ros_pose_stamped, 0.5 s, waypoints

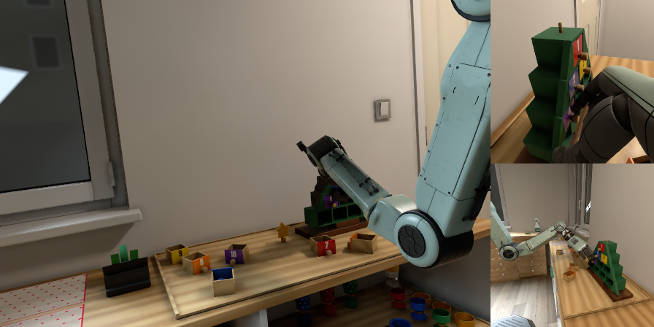R 299 -591 140, 36 -50 -79, -81 -58 1, 41, tips 20 15 149, 19 97 150, 8 52 89, -13 48 79. Base. Camera 372 508 391, 16 -98 -10, -98 -15 -10
pose: {position: {x: 0.2986, y: -0.5914, z: 0.1404}, orientation: {x: 0.842, y: -0.431, z: 0.288, w: 0.151}}
gripper: {position: 0.0409}
thumb: {thumb_x: 0.0195, thumb_y: 0.0146, thumb_z: 0.1486}
index: {index_x: 0.0193, index_y: 0.0968, index_z: 0.1499}
middle: {middle_x: 0.0083, middle_y: 0.0524, middle_z: 0.0892}
ring: {ring_x: -0.0134, ring_y: 0.0485, ring_z: 0.0792}
base: {forward: 0.0000, left: 0.0000, turn_left: 0.000}

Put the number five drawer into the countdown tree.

pose: {position: {x: 0.2711, y: -0.5496, z: 0.1327}, orientation: {x: 0.928, y: -0.361, z: 0.054, w: 0.069}}
gripper: {position: 0.0458}
thumb: {thumb_x: 0.0195, thumb_y: 0.0116, thumb_z: 0.1486}
index: {index_x: 0.0201, index_y: 0.1006, index_z: 0.1498}
middle: {middle_x: 0.0083, middle_y: 0.0523, middle_z: 0.0888}
ring: {ring_x: -0.0135, ring_y: 0.0488, ring_z: 0.0788}
